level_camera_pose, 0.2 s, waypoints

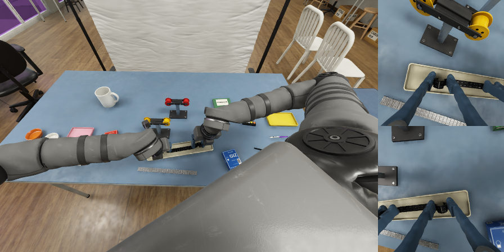R 44 612 344, -19 97 18, 97 16 18, 29. L -114 611 315, 7 91 40, 97 -15 18, 28. Camera 637, 0 81 59, 100 0 0
R511653336481597518597516518029 L472653329507591540597485518028

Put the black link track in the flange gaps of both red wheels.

R512653336475595516596522518027 L471652329513590541596478518027
